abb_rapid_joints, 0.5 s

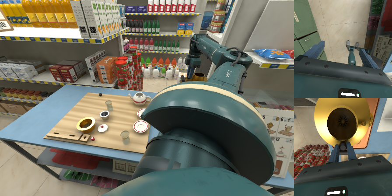R joints 80 107 -76 50 -90 94 93, 124 -795 1053, 0 -1 -100, -50 87 -1, 24. L joints -35 126 35 95 118 -84 24, 452 370 1133, 0 0 -100, 0 -100 0, 110. Torso joints 443. Base. Head -63 38. Camera 69 -77 1384, 36 -70 -62, -89 -46 0
T_ROB_R: MoveAbsJ [79.6,107.3,-76.4,49.8,-90.5,94.2,93.1], vmax, fine, tool0;
T_ROB_R: g_MoveTo 23.7;
T_ROB_L: MoveAbsJ [-34.5,125.7,35.4,94.5,118.4,-83.5,23.8], vmax, fine, tool0;
T_ROB_L: g_MoveTo 110.0;
Set_torso [443.0];
Set_base [0.0,0.0,0.0];
Set_head [-62.9,38.0];

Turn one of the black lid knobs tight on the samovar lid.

T_ROB_R: MoveAbsJ [79.5,107.3,-76.2,49.8,-90.6,94.3,92.3], vmax, fine, tool0;
T_ROB_R: g_MoveTo 38.7;
Set_base [0.2,0.1,0.0];
Set_head [-62.8,38.0];
